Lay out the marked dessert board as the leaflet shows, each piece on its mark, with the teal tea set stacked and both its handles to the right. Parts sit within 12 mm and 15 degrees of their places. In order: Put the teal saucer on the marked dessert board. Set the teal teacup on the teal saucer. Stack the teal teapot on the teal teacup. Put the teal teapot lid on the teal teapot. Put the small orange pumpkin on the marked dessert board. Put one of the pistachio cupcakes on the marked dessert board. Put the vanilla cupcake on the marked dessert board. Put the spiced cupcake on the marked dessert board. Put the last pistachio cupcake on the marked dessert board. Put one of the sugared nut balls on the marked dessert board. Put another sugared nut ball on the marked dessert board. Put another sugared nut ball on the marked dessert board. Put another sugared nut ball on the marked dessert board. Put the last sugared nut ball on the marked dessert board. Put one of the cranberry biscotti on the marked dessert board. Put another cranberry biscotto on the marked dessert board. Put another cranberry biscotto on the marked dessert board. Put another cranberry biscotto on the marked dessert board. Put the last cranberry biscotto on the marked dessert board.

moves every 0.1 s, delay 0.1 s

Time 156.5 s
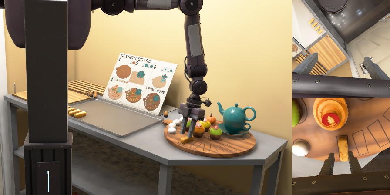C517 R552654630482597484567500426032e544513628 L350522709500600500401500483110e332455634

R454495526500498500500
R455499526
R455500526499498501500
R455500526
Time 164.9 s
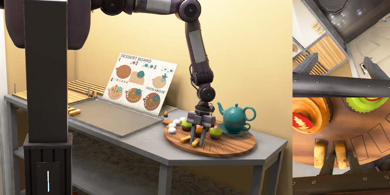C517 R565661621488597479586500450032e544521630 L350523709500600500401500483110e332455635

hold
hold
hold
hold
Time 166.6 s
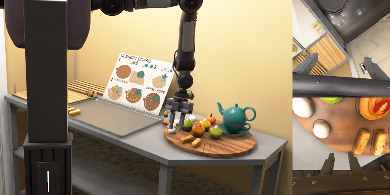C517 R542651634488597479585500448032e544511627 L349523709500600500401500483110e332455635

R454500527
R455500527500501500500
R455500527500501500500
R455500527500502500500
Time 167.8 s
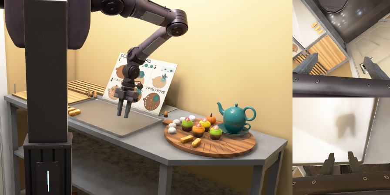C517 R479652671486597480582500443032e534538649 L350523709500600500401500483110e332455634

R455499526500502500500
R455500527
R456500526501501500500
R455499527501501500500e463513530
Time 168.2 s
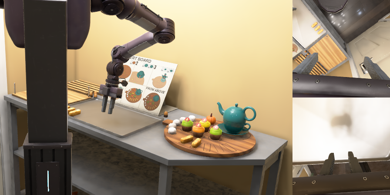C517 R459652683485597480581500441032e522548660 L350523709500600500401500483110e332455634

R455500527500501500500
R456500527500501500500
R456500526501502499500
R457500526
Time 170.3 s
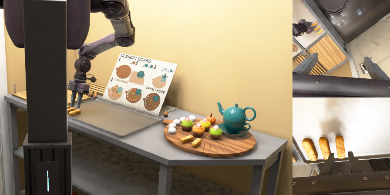C517 R419656708485597481579500438032e481556679 L349523709500600500401500483110e332455634

R500520499501501500485
R501516498
R501509499
R500504499
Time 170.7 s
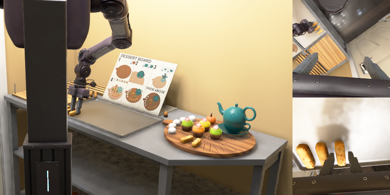C517 R419663708485597481578500437032e478559678 L349523709500600500401500483110e332455634

R500501498
hold
hold
R500501498500500500495
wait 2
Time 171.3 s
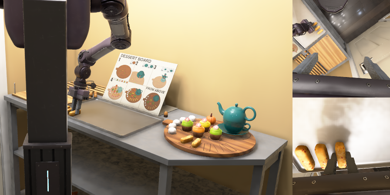C517 R418664708485597482578500438020e477559678 L349523709500600500401500483110e332455634

R502488497
R506476495
R519472488500499500500
R532475479499497500500
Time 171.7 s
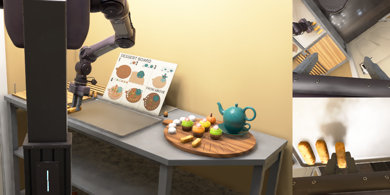C517 R420658707485597482578501438020e482558678 L349523709500600500401500483110e332455634

R541483474499496500500
R544491472499496500500
R545496471500496501500
R544498472500496500500
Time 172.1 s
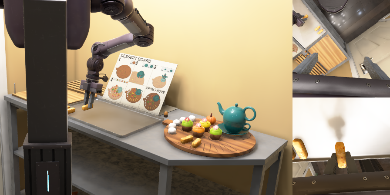C517 R439652696486597481582500442020e502554673 L350522709500600500401500483110e332455634

R544498471499496500500
R544497471499496500500
R544497472500496500500
R544498471500496500500
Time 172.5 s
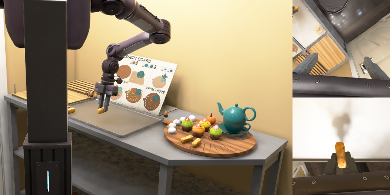C517 R459651684487597480585500447020e520548663 L349523709500600500401500483110e332455634

R544498471500497500500
R544497472500497500500
R544497472500496500500
R543497472500496500500
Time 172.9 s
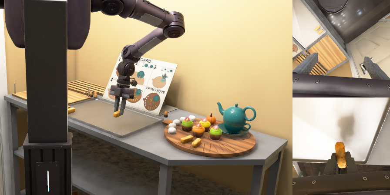C517 R477650674488597479587500451020e533539651 L350522709500600500401500483110e332455634

R543497472500496500500
R544498471500496500500
R543498471500496500500
R544497472500496500500
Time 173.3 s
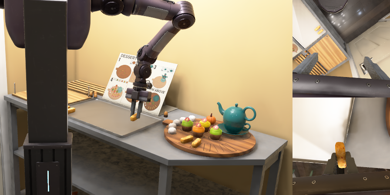C517 R500649660489597478591501458020e541528639 L350523709500600500401500483110e332455634

R544497472500496500500
R544497472500497499500
R544497472500497499500
R543497472500496500500
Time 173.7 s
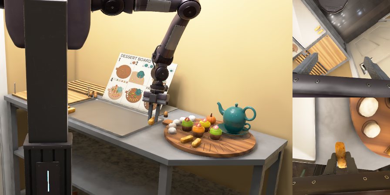C517 R520648649491597478593500463020e544517631 L350523709500600500401500483110e332455634

R543497471500496500500
R543497472500496500500e501488488
R544497472500496500500e500491491
R544497472501496500500e500493494
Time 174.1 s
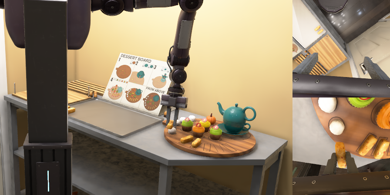C517 R538647638492597477595500468020e545510626 L350523709500600500401500483110e332455634

R544497470500496499500e500495496
R543498473500496499500e500499499
R543501472500496500500e500504504
R542504473500497500500
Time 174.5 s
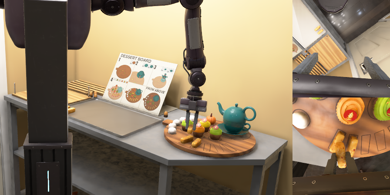C517 R560647625494597477597500475020e545507624 L350523709500600500401500483110e332455635

R535514477500498499500
R527523481500498499500
R515524489
R506520495
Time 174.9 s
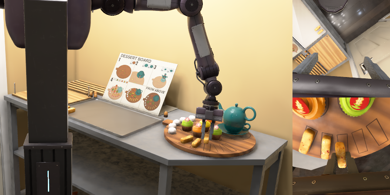C517 R574653617494597476598500478020e544516628 L350523709500600500401500483110e332455635

R500515498
R499510499501500500512
hold
hold
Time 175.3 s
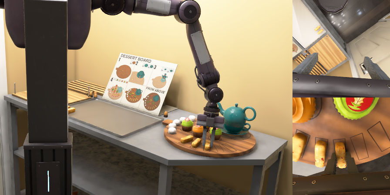C517 R576660616494597477598500478021e544524631 L349523709500600500401500483110e332455634

hold
R500500499
hold
hold
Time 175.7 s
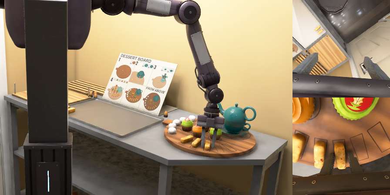C517 R576661616494597477598501478032e543524631 L350522709500600500401500483110e332455635

hold
hold
hold
hold
R496487501
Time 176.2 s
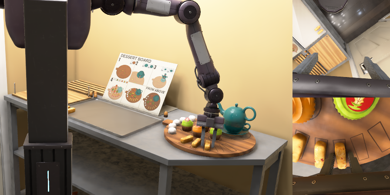C517 R576661616494597477598500478032e543524631 L349523709500600500401500483110e332455634

R490475504
R477477513500501499500
R463485522500503500500
R457492526500504500500
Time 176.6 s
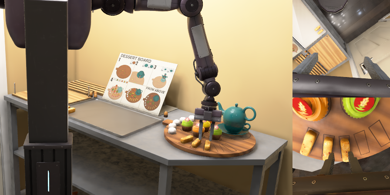C517 R571653619495597477597500478032e545515628 L350523709500600500401500483110e332455635

R456497526500504500500
R455500526499503501500
R456500527500503501500
R455500527500504500500
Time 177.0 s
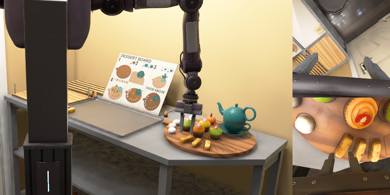C517 R551651631493597477596500472032e545511627 L349523709500600500401500483110e332455635

R455500526500504500500
R455500526500504500500
R455500526500504500500
R455500527500504500500
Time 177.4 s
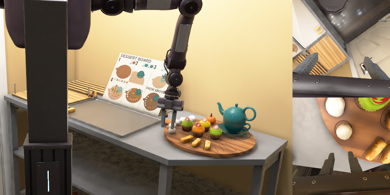C517 R531652642492597477594500467032e544515629 L350523709500600500401500483110e332455634

R455500527500503500500
R455500527500503500500
R456500526500504500500
R455499526500504500500
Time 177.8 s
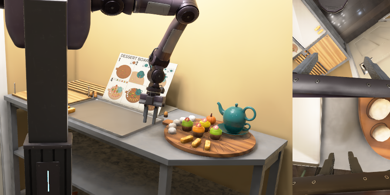C517 R511652654491597478592500462032e543523635 L350523709500600500401500483110e332455634

R455499526500503500500e489521525
R455500526500503500500
R456500528500504500500
R456500526500504500500
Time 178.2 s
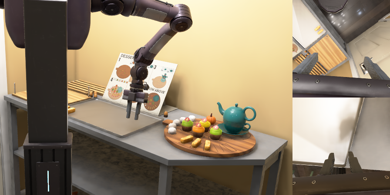C517 R491652666490597478590500457032e538532645 L350523709500600500401500483110e332455634

R456500526500504500500
R455499527501503500500
R455499526500503500500
R456500526500504500500
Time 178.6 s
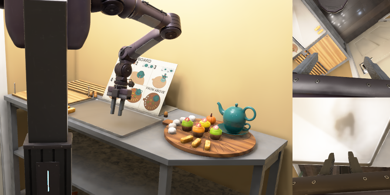C517 R471652678488597479587500451032e528542656 L350523709500600500401500483110e332455634

R456500526500504500500
R455499527501503500500
R455499526501503500500
R456500526500504500500
